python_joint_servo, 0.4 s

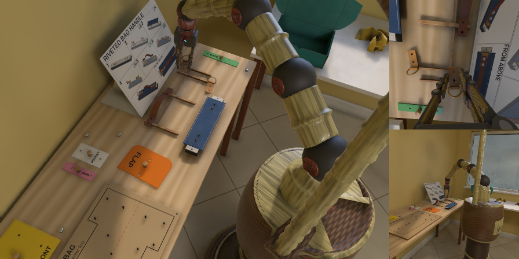R joints 15 60 3 65 0 51 43, 776 -198 66, 1 0 -100, 85 52 1, 29. Torso joints 266. Base. Camera -32 624 1172, 38 -45 -81, -69 -72 7
arm.servo_j([0.262, 1.051, 0.051, 1.135, 0.007, 0.891, 0.758])
arm.gripper.move(0.029)
torso.move(0.266)
base.move(0.000, 0.000, 0.000)

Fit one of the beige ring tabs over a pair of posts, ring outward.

arm.servo_j([0.242, 0.939, 0.106, 1.284, 0.005, 0.804, 0.470])
arm.gripper.move(0.018)
